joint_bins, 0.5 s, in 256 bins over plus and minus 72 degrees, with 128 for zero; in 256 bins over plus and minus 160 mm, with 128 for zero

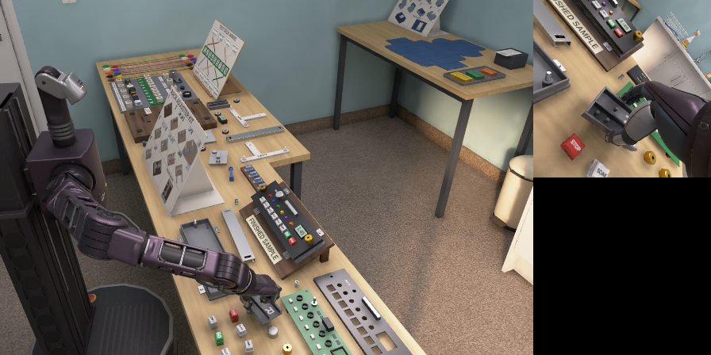R joints -53 119 26 69 148 -41 -51, 539 -432 808, 0 -1 -100, 90 45 0, 54, tips 13 7 105, 20 74 105, 5 74 105, -8 35 49, -17 32 45. Torso joints 482. Base. Camera 444 -1221 1707, 12 83 -55, 99 -14 0

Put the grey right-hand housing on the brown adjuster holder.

128 129 127 128 130 129 127 125 128 128 128 128 128 128 128 128 128 128 128 128 128 128 128 148 128 128 128
